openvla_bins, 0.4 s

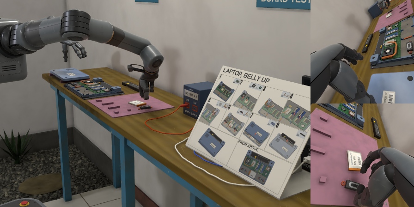R -45 -21 1697, -1 96 27, -14 -27 95, 14, tips 17 25 108, 26 67 109, 6 44 75, -13 40 66. L -467 -260 2254, 24 96 16, -87 14 48, 96, tips 17 13 122, 29 -106 123, 6 -107 125, -18 -107 121. Base. Camera 490, 0 -96 -27

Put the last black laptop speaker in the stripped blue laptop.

131 143 128 129 124 127 37 128 128 128 128 128 128 128 128 128 128 128 128 128 128 128 128 128 128 255 128 128 128 128 128 128 128 128 128 128 128 128 128 128 128
